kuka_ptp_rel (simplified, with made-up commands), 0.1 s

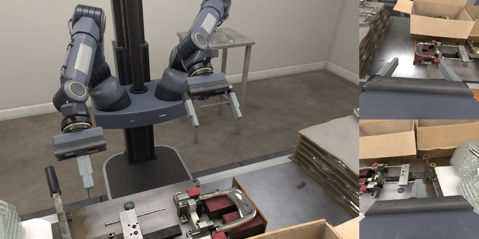R joints -22 46 -46 71 63 21 121, 754 -276 160, 84 3 -55, 3 -100 0, 0. L joints -13 38 18 75 104 -42 62, 691 62 221, 81 0 -59, 0 -100 0, 110. Torso joints 387. Camera 1262 -242 622, -80 28 -53, 33 94 0

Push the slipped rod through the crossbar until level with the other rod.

R: PTP_REL {A1 1.37, A2 2.87, A3 0.01, A4 -3.31, A5 0.16, A6 0.08, A7 1.57}
R: GRIP(0.3)
